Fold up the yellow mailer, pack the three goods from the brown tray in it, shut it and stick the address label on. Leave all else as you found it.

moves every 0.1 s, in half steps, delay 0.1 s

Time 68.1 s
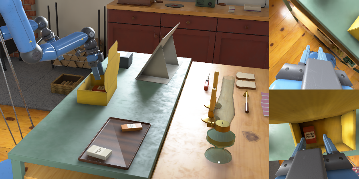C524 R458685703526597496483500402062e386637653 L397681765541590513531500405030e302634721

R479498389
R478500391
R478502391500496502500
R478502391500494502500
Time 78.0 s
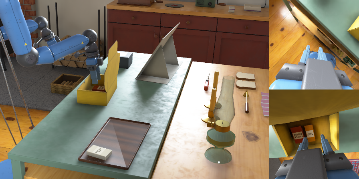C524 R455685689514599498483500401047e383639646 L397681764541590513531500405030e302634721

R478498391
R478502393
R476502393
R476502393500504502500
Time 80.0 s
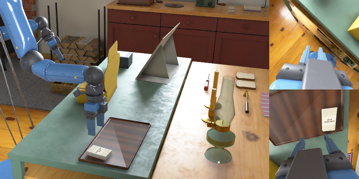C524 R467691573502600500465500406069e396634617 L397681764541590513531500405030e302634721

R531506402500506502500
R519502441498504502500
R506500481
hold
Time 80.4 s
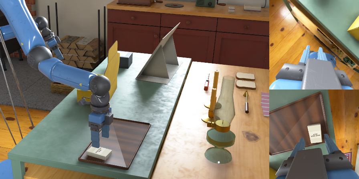C524 R472692557500600500462500408069e408625604 L397681764541590513531500405030e302634721

hold
hold
hold
R498520500500502500500
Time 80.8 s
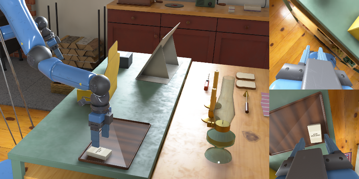C524 R472692557500600500462500408069e408625604 L397681764541590513531500405030e302634721

R494540501500504500500
R493546503500506500500
R496544501
R498538502500502500500
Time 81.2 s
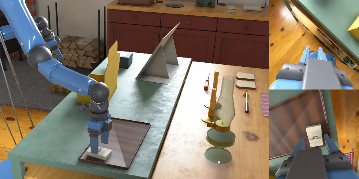C524 R471701557500600500459500409069e408625604 L397681764541590513531500405030e302634721

R500532502
R500518500
hold
hold
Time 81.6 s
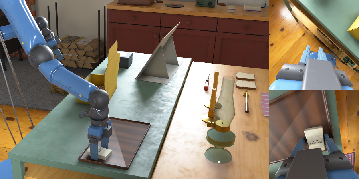C524 R471706557500600500458500409069e410624603 L397681764541590513531500405030e302634721

R500500500500500500460
R500500500500500500460
R500498500500500500460
hold
R500500500500500500460
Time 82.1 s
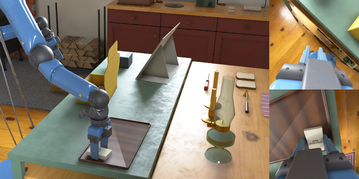C524 R471706557500600500458500409053e410624603 L397681764541590513531500405030e302634721

R500500500500500500490
R500500500500500500490
R500500500500500500490
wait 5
R500476500
R499452504
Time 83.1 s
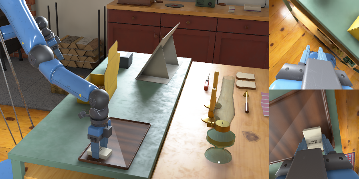C524 R471706557500600500458500409051e410624603 L397681764541590513531500405030e302634721

R494432519500498500500
R485428540500494500500
R477450569500492500500
R470478592502492500500
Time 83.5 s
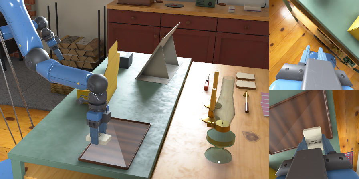C524 R469691563501600499461500408051e404629608 L397681764540590513531500405030e302634721

R468490602502492502500
R468492602502492502500
R468494604500494500500
R468494604500494500500
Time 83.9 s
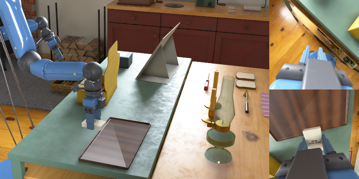C524 R462689585500600500466500406051e393636621 L397681764540591513531500405030e302634721

R468494604502492500500
R468492604502492500500
R466492603502492500500
R466494601502492500500
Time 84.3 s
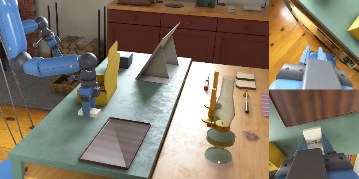C524 R455687608500600499471499404051e381640630 L397681764540590513531500405030e302634721

R468494602502492500500
R468492604502492500500
R470494604502494500500
R478494604502494500500
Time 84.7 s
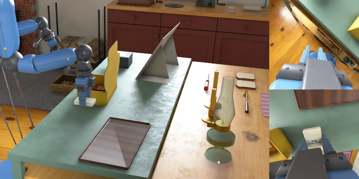C524 R448685630501600500477500403051e370641634 L397681764540590513531500405030e302634721

R494496605502492500500
R508498606502492500500
R520498607
R526498606
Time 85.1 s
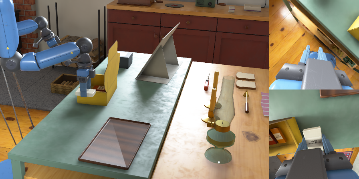C524 R447685653501600500482500402051e370641635 L397681764541590513531500405030e302634721

R527498606
R525504603
R522526589500498500500
R518554569
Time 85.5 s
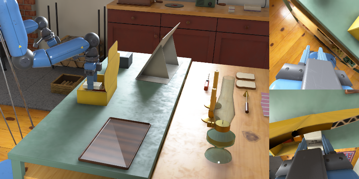C524 R453686675500600500482500402051e380640640 L397681764540590513531500405030e302634721

R510582539502500500500
R503594513
R500572502
R500540500500500498510
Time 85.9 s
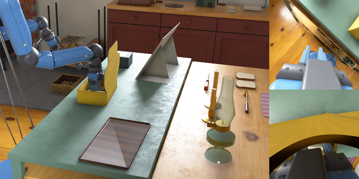C524 R455703682499600500483500402051e385639644 L397681764540591513531500405030e302634721

R500518500500500498508
hold
hold
hold
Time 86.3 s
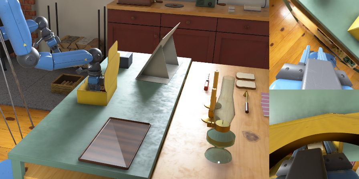C524 R455706682500600500483500402059e385639644 L397681764541590513531500405030e302634721

hold
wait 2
R500476500 L523482497503528503510
R500452500 L547462492507558506500
R500444500 L557456492509568506500
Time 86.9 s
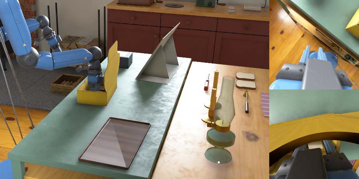C524 R455703682501600500483500402059e385639644 L401678764541591509516502401030e304635722

R502446500500496500481 L557456494509568506500
R502448500501472496500 L555456493509568506500
R502450500502446492500 L553458493509566506500
R502452500502434490500 L551458490507566508500
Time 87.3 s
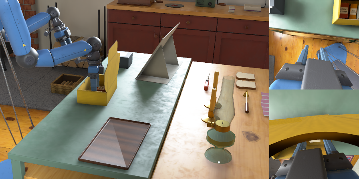C524 R455691682503600501497501400059e384639643 L413669762537593495465509407040e321640730

R500452498503432488500 L551456490509568506500
R497454495503434488500 L551456492513566497500
R495454493503434488500 L550456494515562489500
R493454492503432488500 L550456494518558483500
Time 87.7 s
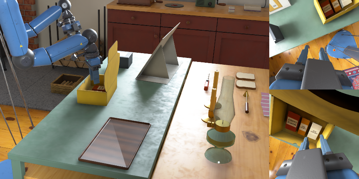C524 R455680682510599506547501412040e380640642 L424659760532594485424515436040e339641739

R493454492501432488500 L546460494520554482500
R494454491501434488500 L527476498513534486500
R492454490503434488500
R490454492503434488500 L500498500
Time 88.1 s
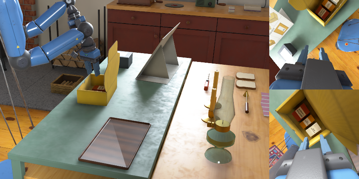C524 R453670680514598514584495447040e378640639 L432653759536592485411530466040e348640743

R491454492503432488500
R492454490504434482500 L500500500
R492454490505436477500
R490454492506436473500
